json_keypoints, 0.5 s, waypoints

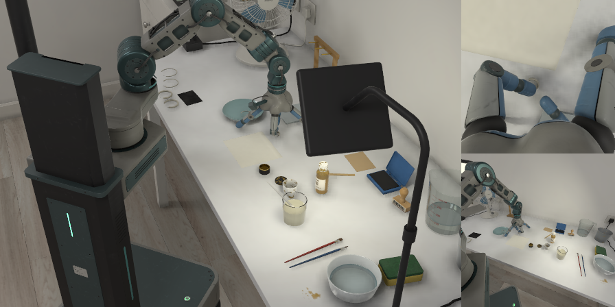R 452 -338 3, 0 0 -100, 97 24 0, 16, tips 0 -18 127, 123 0 139, 0 18 126, -123 0 139. Camera -1228 -946 1213, 73 34 -59, 40 -91 -2
{"arm": {"points": [452.2, -338.4, 122.7, 434.4, -342.7, 2.7, 469.7, -334.0, 2.6], "thumb": [0.0, -17.7, 127.1], "index": [123.3, 0.0, 138.8], "middle": [0.0, 17.6, 126.5], "ring": [-122.8, 0.0, 138.5]}}

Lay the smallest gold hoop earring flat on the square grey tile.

{"arm": {"points": [451.5, -338.2, 106.9, 437.9, -343.3, -13.1, 464.5, -332.9, -13.1], "thumb": [0.0, -13.0, 125.3], "index": [119.0, 0.0, 143.2], "middle": [0.0, 12.9, 124.8], "ring": [-119.4, 0.0, 142.7]}}
